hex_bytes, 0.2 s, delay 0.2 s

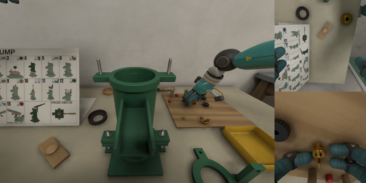R 268 297 404, -14 95 28, -90 -1 -43, 24, tips 0 -20 129, 12 21 129, -12 20 131. L -256 -70 194, -1 100 1, 2 1 -100, 114, tips 0 67 146, 12 -65 147, -12 -65 147. Base. Head 0 30. Camera 310, 0 50 87, 100 0 0

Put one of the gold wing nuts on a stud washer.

80B7FE7FC800800800E1C8008128008007F27FE8007E180080080080080080080017B800800800800800800800800800800800800800800
